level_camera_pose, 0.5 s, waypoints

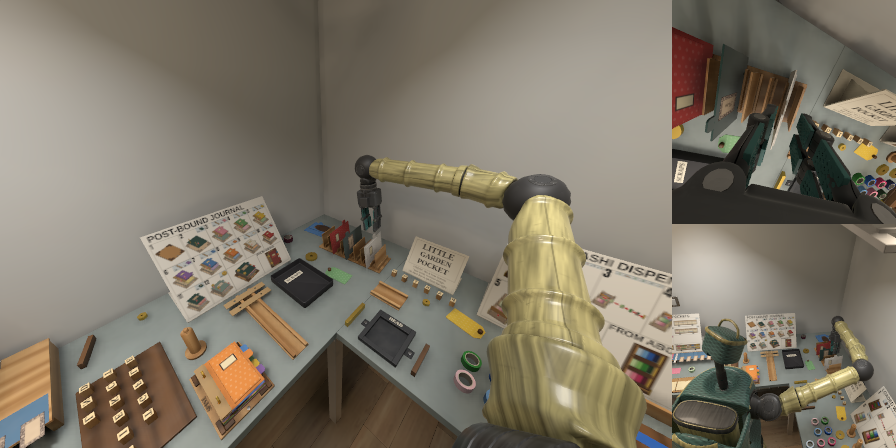R 146 455 784, 15 98 -11, 81 -18 -56, 29. Base. Head -29 30. Camera 635, 0 50 87, 100 0 0
R536614446515598489581482444029 B500500500 E500500

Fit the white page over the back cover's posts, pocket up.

R537617446516598490580481444017
